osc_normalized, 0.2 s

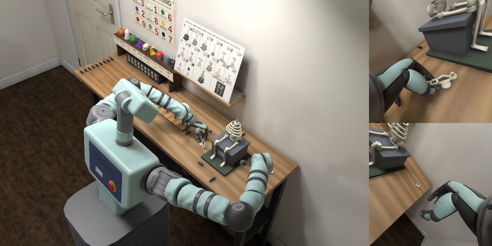R 483 -386 190, -1 1 -100, 99 17 0, 17, tips 13 18 104, 13 61 105, 5 36 62. L 566 61 13, -18 -34 -93, -89 46 0, 6, tips 13 -25 104, 13 -51 105, 6 -37 59. Base. Camera -436 -876 1409, 50 54 -68, 74 -67 1

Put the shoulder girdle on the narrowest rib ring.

[0.000, 0.000, 0.000, 0.000, 0.000, 0.000, 0.56, 0.000, 0.000, 0.000, 0.000, 0.000, 0.000, 0.000, 0.000, 0.000, -0.005, 0.001, 0.008, 0.002, 0.002, -0.014, 1.00, 0.000, 0.000, 0.000, 0.000, 0.000, 0.000, 0.000, 0.000, -0.007, 0.000, 0.000, 0.000]
